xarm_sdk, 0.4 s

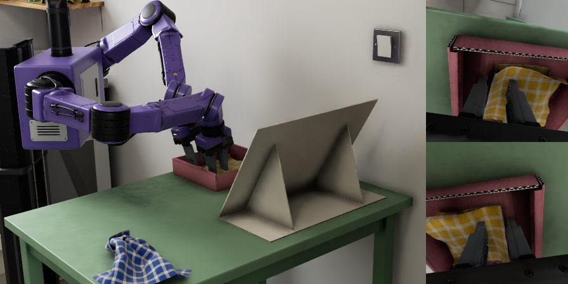R 518 -120 43, 7 25 -96, -72 -65 -22, 30. L 455 -51 43, 26 4 -96, 72 66 22, 30. Base. Camera 690 -2007 685, -9 95 -28, 100 9 -3
right.set_servo_cartesian([517.8, -120.1, 42.5, -166.9, 7.8, -46.0])
right.set_gripper_position(274)
left.set_servo_cartesian([455.4, -50.8, 42.5, 167.0, 8.0, 130.5])
left.set_gripper_position(275)
base.move(0.0, 0.0, 0.0)

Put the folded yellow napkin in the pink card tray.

right.set_servo_cartesian([521.6, -116.8, 84.7, -167.2, 8.1, -47.8])
left.set_servo_cartesian([462.1, -45.4, 84.4, 167.1, 7.2, 129.0])
